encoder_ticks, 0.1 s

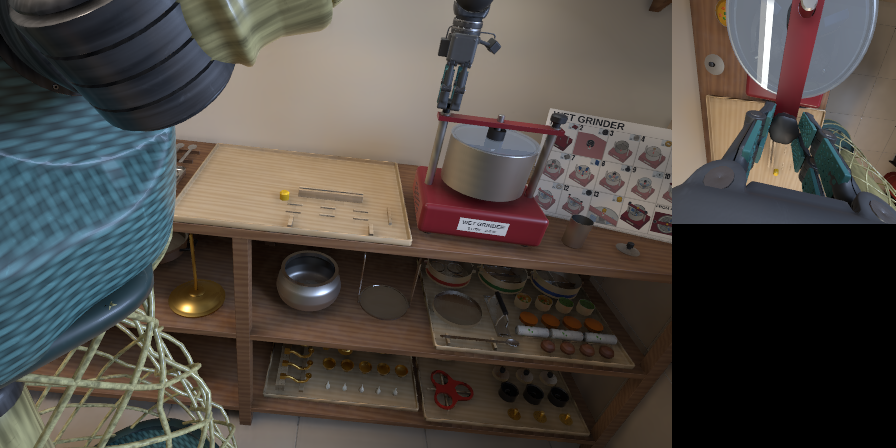R joints 122 26 42 86 124 63 102, 849 -173 317, 0 0 -100, -89 -46 0, 33. Torso joints 788. Base. Camera -118 -574 581, 69 49 -54, 63 -77 10
3435,2345,2524,3031,3459,2769,3211,33,788,0,0,2048

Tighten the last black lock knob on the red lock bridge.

3456,2324,2483,3035,3498,2743,3450,24,787,0,0,2048
